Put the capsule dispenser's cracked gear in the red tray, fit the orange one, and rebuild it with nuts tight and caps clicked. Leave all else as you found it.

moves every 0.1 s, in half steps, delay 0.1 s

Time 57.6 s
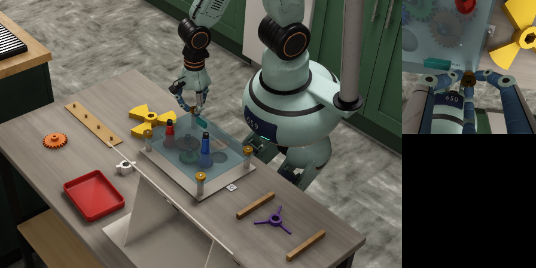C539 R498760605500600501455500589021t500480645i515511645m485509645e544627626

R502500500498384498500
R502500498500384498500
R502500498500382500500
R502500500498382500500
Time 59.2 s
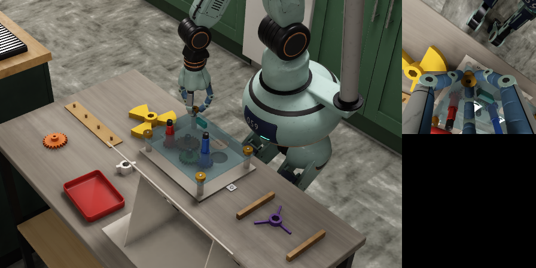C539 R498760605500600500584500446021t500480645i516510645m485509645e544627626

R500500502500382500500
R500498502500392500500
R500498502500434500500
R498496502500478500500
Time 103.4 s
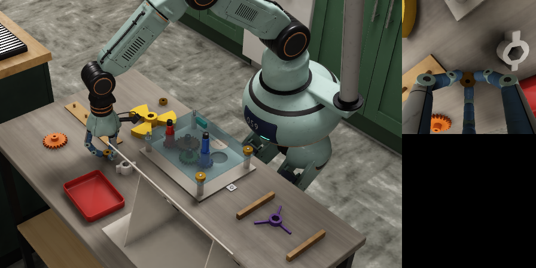C539 R437775571500600500461500408022t500479644i516509643m484509643e500661603

R531456482500566502500t500492503i511506503m489506504
R554470470500580500500t500497501i504502501m496502501
R571480459502590498500t500500499m501500500
R580482454502596498500t500502499i498499499
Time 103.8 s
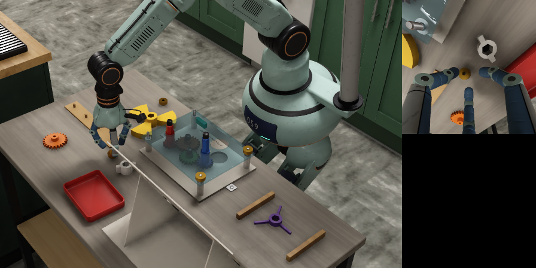C539 R444766568499600500425499434042t500471647i525514647m474514647e506654603

R584480454500598500500t500501500i498499500
R584480454500600500500
R584480454500600500500
R584480452500600500500
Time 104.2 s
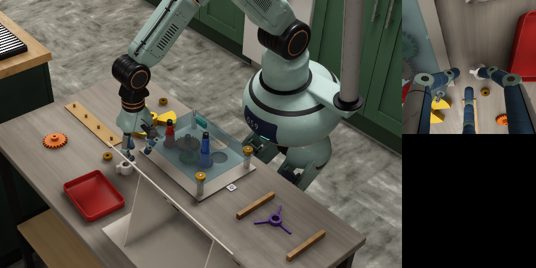C539 R462762557500600500400500502038t500473647i524513647m477514647e516648601

R584482454500600500500
R584482454500600500500
R584480452500600498500
R582480454500598498500
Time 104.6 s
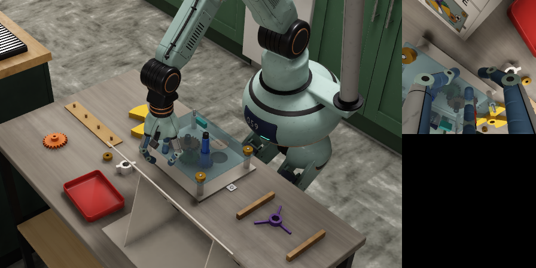C539 R481757547499600500429499570038t500473647i523513647m477514647e526643600

R579482456500596500500
R573484459500588500500
R556490468500570500500
R536502481500546500500
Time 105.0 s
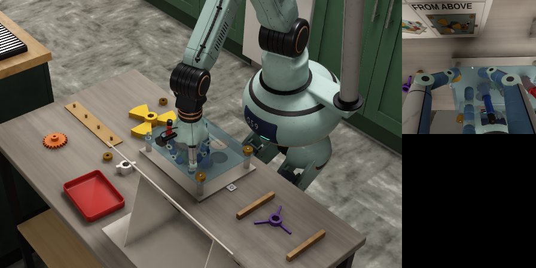C539 R498753537500600500492500600038t500473647i523513647m477514647e533640598

R519510489500524498500
hold
hold
hold
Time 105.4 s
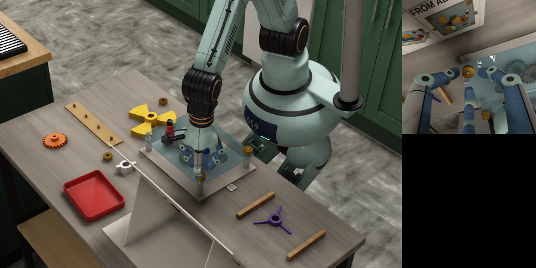C539 R503754534500600500514500599038t500473647i523513647m477514647e534641597

R500514498
R500528498
R500532498
R500528500
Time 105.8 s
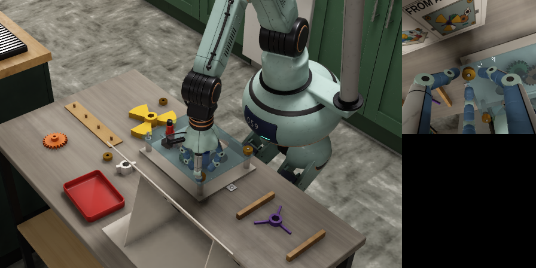C539 R503757534500600500514500599038t500473647i523513647m477514647e533642595

R500518500
hold
hold
Rt500506500i494497500m506497500
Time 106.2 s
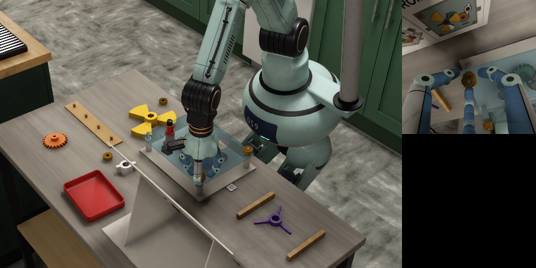C539 R503761534500600500514500599038t500473647i523513647m477514647e532643594

Rt500512500i489494500m511494500
Rt500506499i496498499m504498499
Rt500506497i492495496m508495496
Rt500511494i485491491m515491491
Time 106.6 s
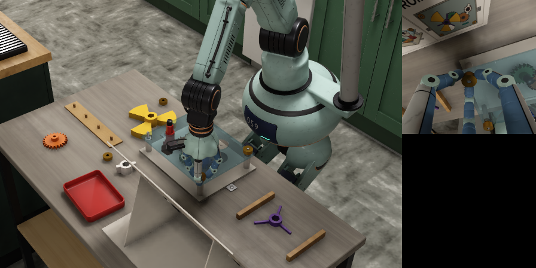C539 R503761533500600500514500599025t500480647i517510647m482511647e532643594

Rt500518492i478487487m522487487
Rt500517492i479488488m521488488
Ri480489488
hold
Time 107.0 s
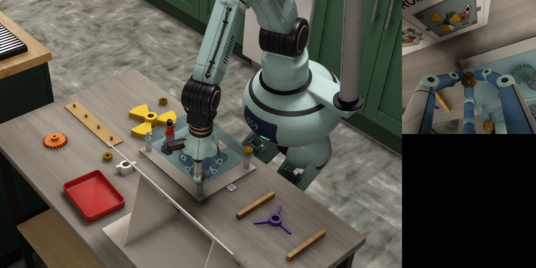C539 R503761534500600500514500599021t500481646i516509646m484509646e532643594

Rt500513494i483491491m518490490
Rt500510495i486493493m515491492
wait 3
R502496500
hold
Rt500512495i484493492
Rt500514493i482491490m517490490
Rt500515493i480490489m519489489
R500498500500474500500t500516492i479490488m520488488
R500498500500426500500
R502496500498394500500t500513494i483491491m518490491
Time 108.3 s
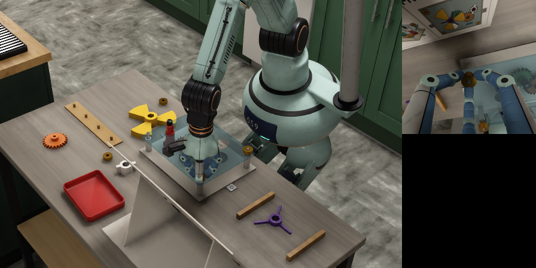C539 R503761533500600500489500599021t500482646i515509646m483509646e532643594

R502496500498386498500t500514494i482491490m519490490
R500498502500384498500t500516492i480489488m521488488
R500498502500384500500
R500496502498384500500i480490488
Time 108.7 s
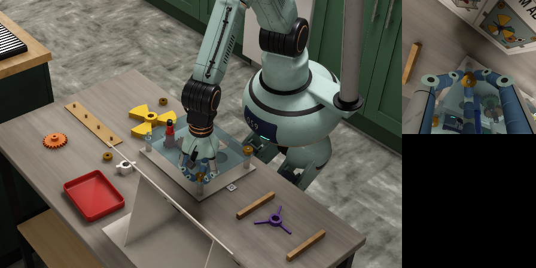C539 R503761533500600500422500563021t500481646i515508646m484509646e532643594

R500498502498384498500
R500498502500384498500
R500496502500386500500
R500498502500384500500
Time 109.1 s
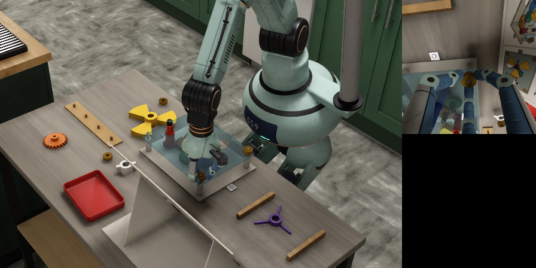C539 R503761533500600500402500481021t500481646i516508646m484509646e532643594

R500498502500384500500
R498496500500384498500
R498498500500384498500
R498498500498386498500
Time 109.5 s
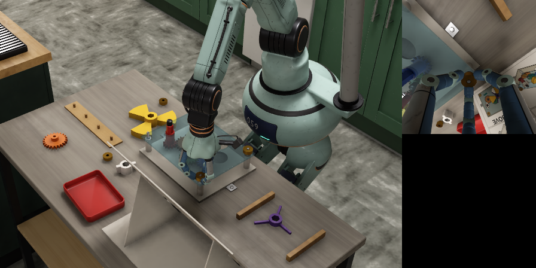C539 R503761534500600501453501412021t500481646i516508646m484509646e532643594

R498496500498384500500
R498498500498382500500
R498498500500382500500
R498496500500384500500
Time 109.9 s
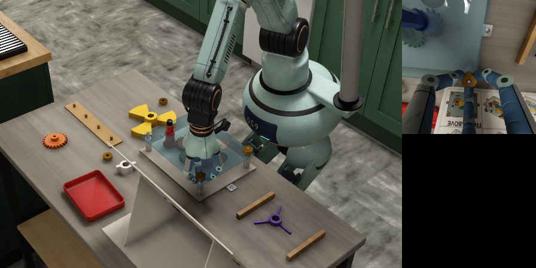C539 R503761534500600500538500408021t500482646i516509646m484509646e532643594

R500498498500384500500
R500498498500384500500
R500496498500384498500
R500498498500384498500
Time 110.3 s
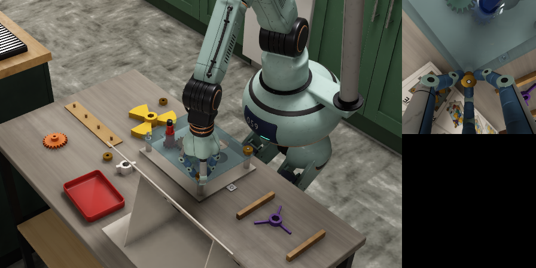C539 R503761534500600500596500471021t500481646i516508646m484509646e532643594

R500498498498386500500
R500496500498386500500
R500498500500384500500
R500498498500410500500
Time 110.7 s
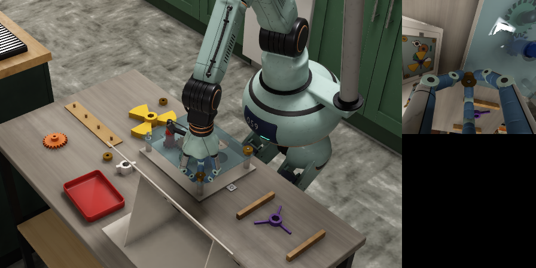C539 R503761534500600500583500555021t500482646i515509646m484509646e532643594

R502498500500458498500
R502498500
R502498500500500500500
hold
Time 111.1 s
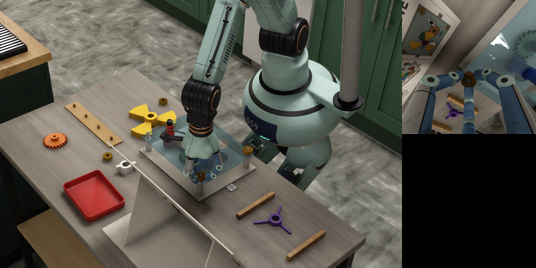C539 R503761534500600500563500578021t500482646i516508646m484509646e532643594

Rt500508497i489495495m511494495
Rt500501500i499500500m501500500
Rt500498500i502501500m498501500
Rt500496500i503502500m496502500
Ri503502499
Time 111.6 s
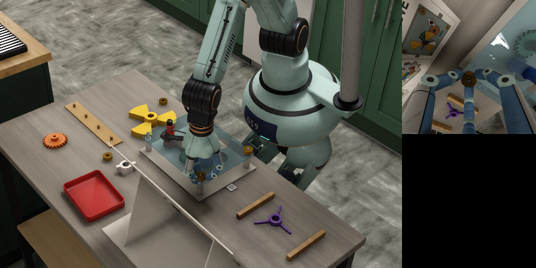C539 R503761534500600500563500578025t500479647i518509647m482510647e532643594

R500500500
Ri502502500m498501500
Rt500499500
R500500500500526500500
R500500500500574500500t500499500i501501500
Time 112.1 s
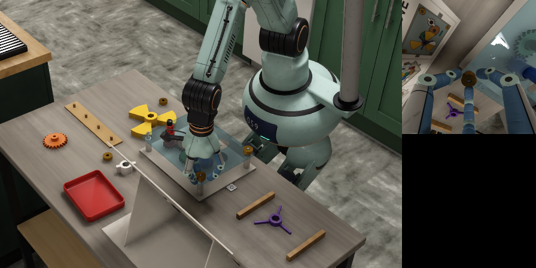C539 R503761534500600500563500577031t500477646i520512646m479512647e532643594

R500500500500606502500t500499500
R500500500500616502500
R500500500502616500500
R500500500502616500500
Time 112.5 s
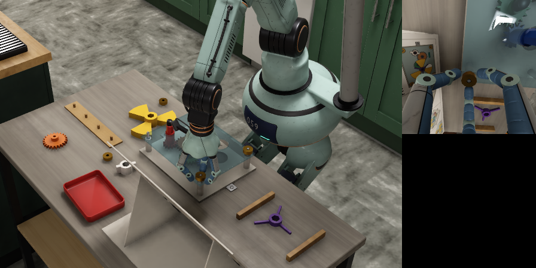C539 R503761534500600500598500518033t500475647i521512646m479512647e533643594

R500500500500616500500
R500500500500618502500
R500500500502618500500
R500500500502618500500
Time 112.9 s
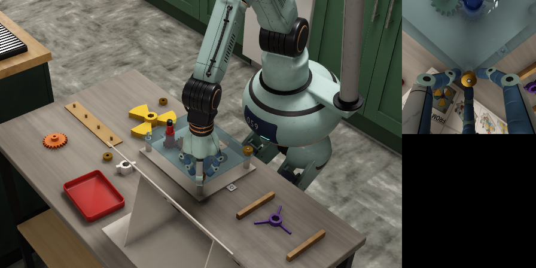C539 R503761534500600500569500427033t500475647i521513646m479512647e532643594

R500500500500618500500
R500500500500616502500
R500500500500618502500
R500500500500618500500
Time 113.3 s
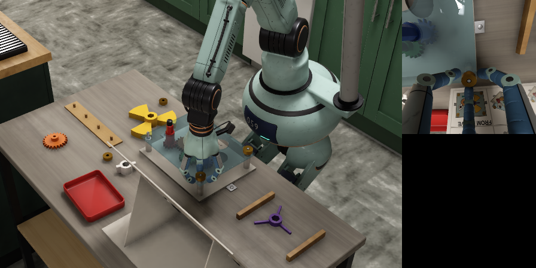C539 R503761534500600500498500400033t500475647i521513646m479512647e532643594

R500500500500618500500
R500500500502616500500
R500500500502616500500
R500500500500616500500
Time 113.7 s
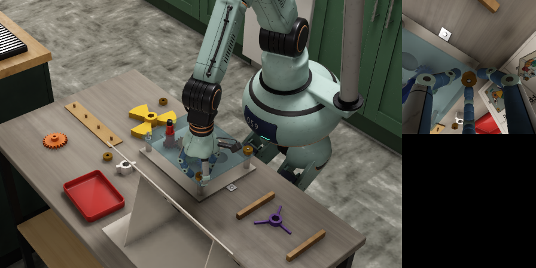C539 R503761534500600500420500440033t500475647i521513646m479512647e532643594

R500500500500616502500
R500500500500616502500
R500500500500618500500
R500500500500618500500
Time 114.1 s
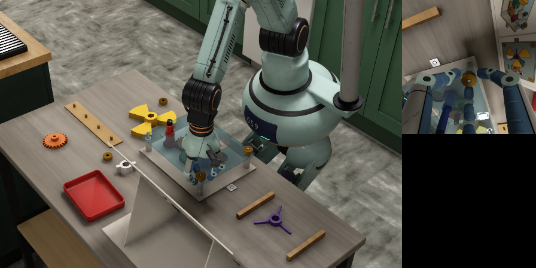C539 R503761534500600500403500524033t500475647i521513646m479512647e532643594

R500500500502618500500
R500500500502616500500
R500502500502616502500t500510500i491495500m509495500
R500500500500616502500t500504499i496497499m505497498
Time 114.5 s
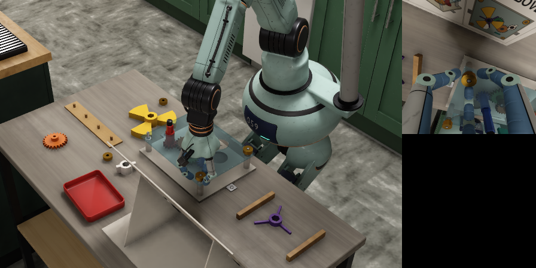C539 R503761534501600500458500591033t500475647i521513646m479512647e532643594

R500500500500590502500t500503500i497498500m503498500
R500500500500544500500t500503499i496499499m504498499
R500500500500484500500t500510497i488495495m511492495
R500500500500426500500t500513494i483492491m516489491
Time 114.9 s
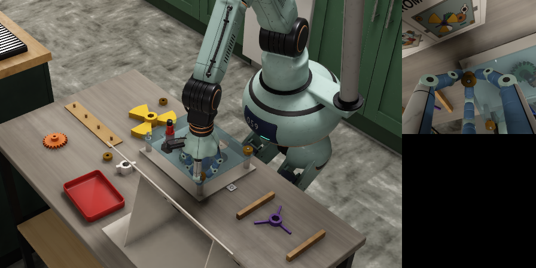C539 R503761534500600500520500598025t500480647i518510647m483511647e532643594

R500500500500394500500i485491492
R502500500500384498500t500513494i485490492m517491491
R502498500500384498500t500514493i484489490m519490489
R500498500498382498500t500516493i481488489m521488488
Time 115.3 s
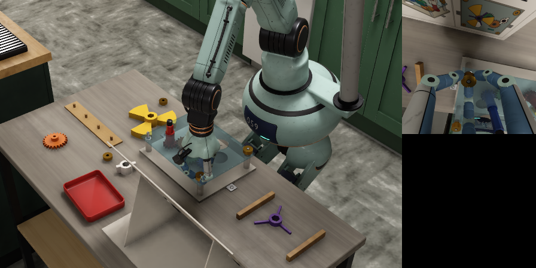C539 R503761534500600500452500588021t500482646i516510646m484509646e532643594

R500498500498382500500t500516492i480488488m521488487
R500498500500384500500
R500500500500382500500
R500498500498384498500
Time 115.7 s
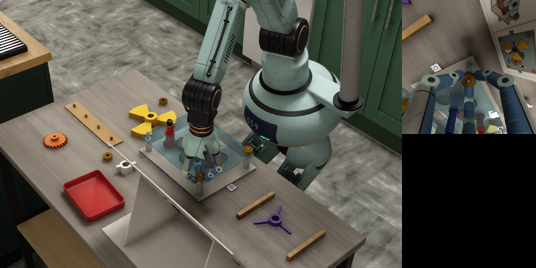C539 R503761533500600500402500517021t500482646i516510646m484509646e532643594

R500498502500382498500
R500500502500384500500
R500498500498384500500
R500498500500382498500
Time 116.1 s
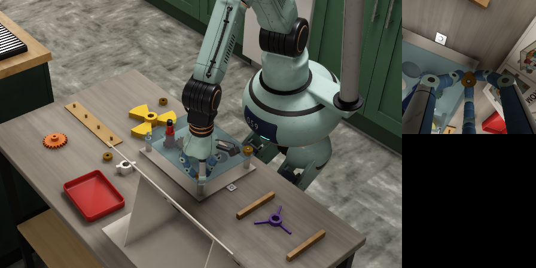C539 R503761533500600500424500435021t500482646i516510646m484509646e532643594

R500498500500384498500
R500498500500382500500
R500498500498384500500
R500498500498384498500
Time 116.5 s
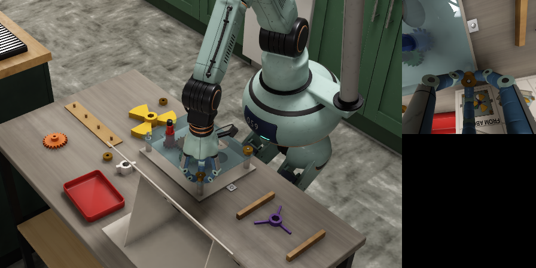C539 R503761534500600500504500400021t500482646i516510646m484509646e532643594

R498498500500382500500t500517492i481487488m520487487
R498498500500382500500
R500498500500384500500
R500500500498382500500
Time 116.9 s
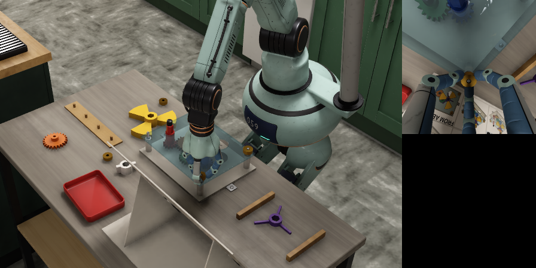C539 R503761534500600500586500449021t500482646i516510646m484509646e533643594

R500498500498382498500
R498498500500384498500
R498500500500384500500
R500498500498382500500
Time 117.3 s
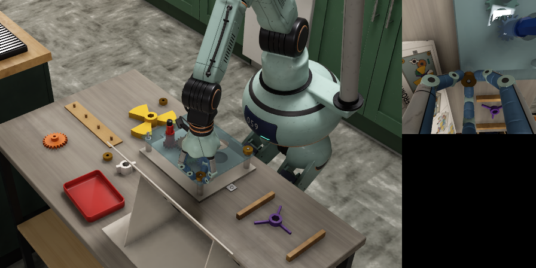C539 R503761534500600500597500524021t500482646i516510646m484509646e532643594

R500498498500410500500
R500500498500456500500
hold
hold
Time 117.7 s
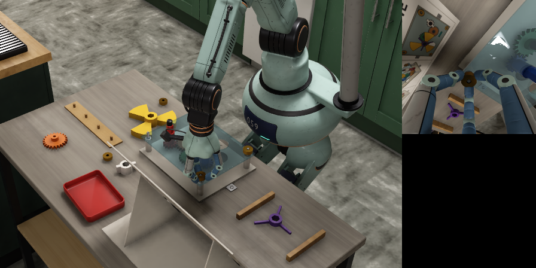C539 R503761534500600500564500577021t500482646i516510646m484509646e532643594

Rt500512494i485490491m516490491
Rt500504499i495496498m506496498
Rt500499500i501500500m499500500
Rt500497500i502501500m497501500
R500500500t500495500i503502500m496502500
hold
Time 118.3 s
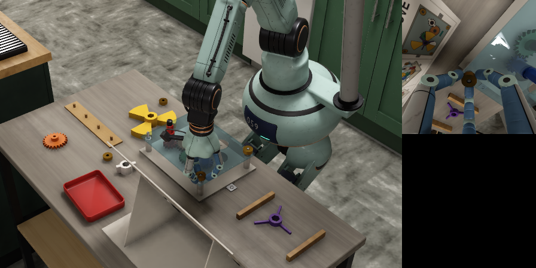C539 R503761534500600500563500577027t500479646i519511646m481511647e532643594

Rm498501500
Ri501500500
R500500500500508500500t500499500i501500500m499501500
R500500500500548500500i501500500
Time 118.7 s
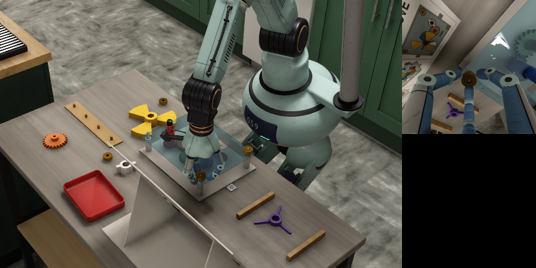C539 R503761534500600500565500576032t500476647i520512646m479512647e532643594

R500500500500592500500i501500500
R500500500502614500500
R500500500502616500500
R500500500502618502500
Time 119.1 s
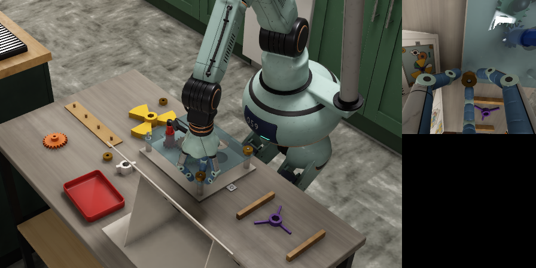C539 R503761534500600500598500518033t500475647i521512647m479513647e532643594

R500500500500616502500
R500500500500616500500
R500500500500616500500
R500500500502618500500
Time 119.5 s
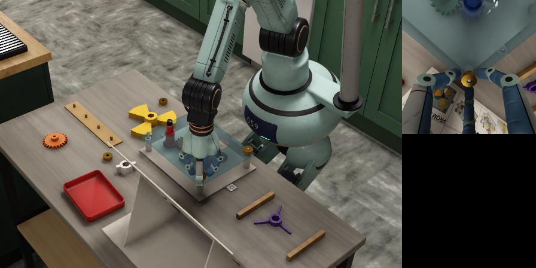C539 R503761534500600500576500435033t500475647i521512647m479513647e532643594

R500500500502618500500
R500500500500618500500
R500500500500618502500
R500500500502616502500
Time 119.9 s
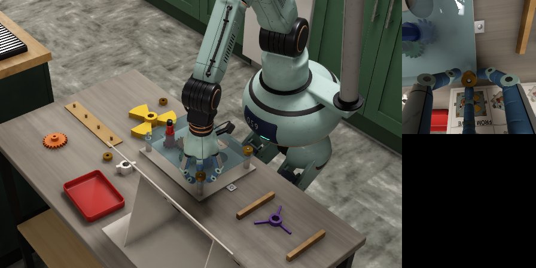C539 R503760534500600500486500401033t500475647i521512647m479513647e532643594

R500500500502618500500
R500500500500616500500
R500500500500618502500
R500500500500616502500
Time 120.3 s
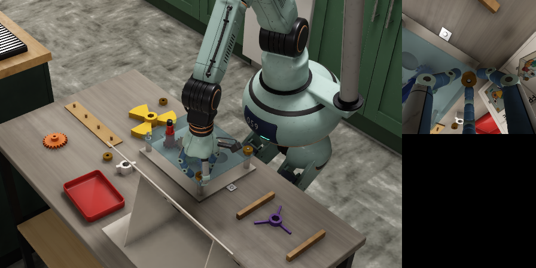C539 R503761534500600500420500439033t500475647i521512647m479513647e532643594

R500500500500616500500
R500500500500618500500
R500500500500618500500
R500500500500616500500
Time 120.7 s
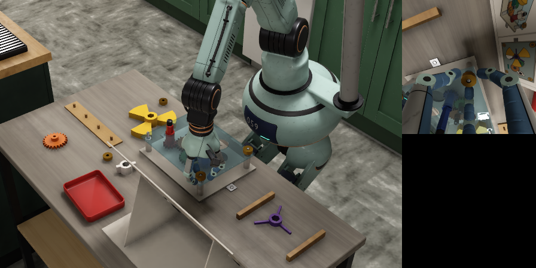C539 R503761534500600500403500524033t500475647i521512647m479513647e532643594

R500500500502616502500
R500500500502616502500
R500500500500618500500t500506500i495497500m505497500
R500500500500618500500t500502499i498499499m503498499
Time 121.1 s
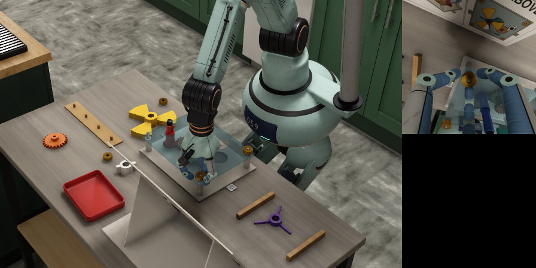C539 R503761534500600500457500590033t500475647i521512647m479513647e532643594

R500500500502608500500t500508497i491495496m510494496
R500500500502568500500t500505500i496498500m504497500
R500500500500516502500t500500501i502501501m499500501
R500500500498454500500t500503499i495497498m506495497
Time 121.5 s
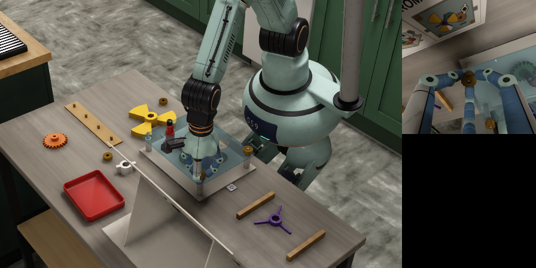C539 R503761534500600500518500598024t500481646i517510646m483511647e532643594

R500502500500406500500t500510494i486492492m515490491
R500500500500386500500t500515492i480488488m521488487
R500500498500384498500i482488489
R500498500498384498500m519490489
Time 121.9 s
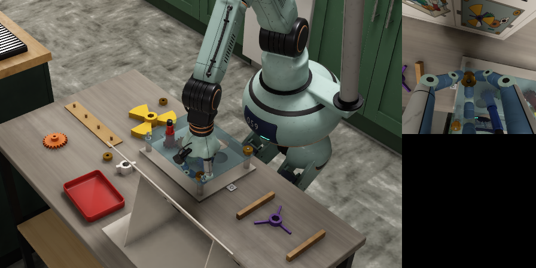C539 R503761534500600500451500587021t500481645i515510645m484509645e532643594

R500498500498384500500i484488489
R500498500498384500500
R500498500500382498500i484488490
R500498500500384498500
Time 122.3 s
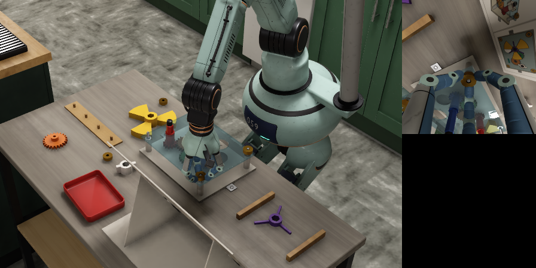C539 R503761534500600500400500506021t500481645i515510645m485509645e532643594

R502498500500384500500
R502498500498382500500
R500498500498382498500
R500498500500384498500
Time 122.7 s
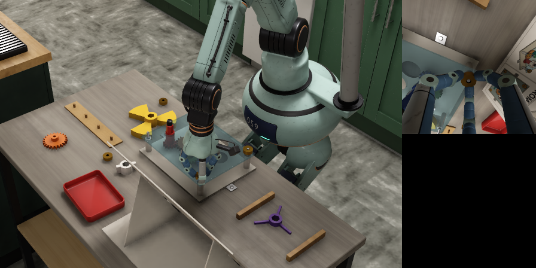C539 R503761534500600500425500434021t500481645i515510645m485510645e532643594

R500498500500382500500i484487489
R500498500500382500500
R500498502500384500500
R500498502500384498500
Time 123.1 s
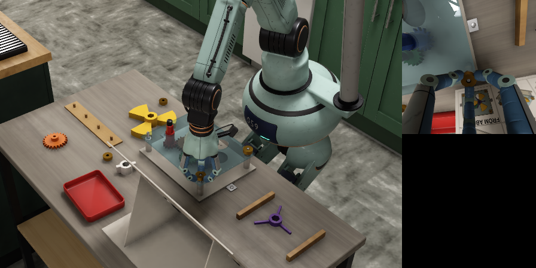C539 R503761533500600500504500400021t500481645i516509645m485510645e532643594

R500498502500384498500
R500498502498382500500
R500498502498382500500
R500498502500382500500
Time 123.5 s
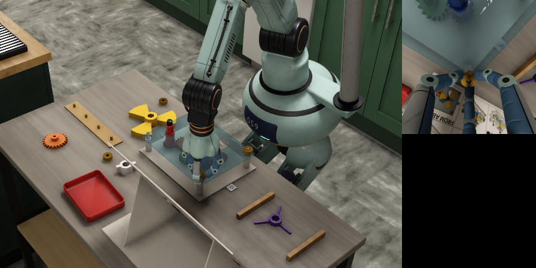C539 R503760533500600500580500440021t500481645i516509645m485510645e533643594

R500498500500382500500
R498498500500384498500
R498498500500384498500
R498498500498384500500
